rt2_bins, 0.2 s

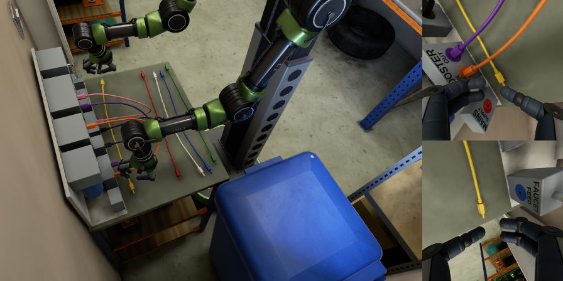R 555 -337 72, 20 -26 -94, 94 -23 26, 22, tips 0 -20 130, 12 19 131, -12 19 131. L 575 202 68, 37 -9 -92, -74 57 -35, 22, tips 0 20 130, 12 -19 131, -12 -19 131. Base. Camera 640 678 1084, -33 -42 -84, -89 43 14

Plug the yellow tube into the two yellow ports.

0 128 128 128 128 128 128 211 128 128 128 128 128 128 128 128 128 129 125 127 128 126 98 210 128 128 128 128 128 128 128 128 128 128 128 128
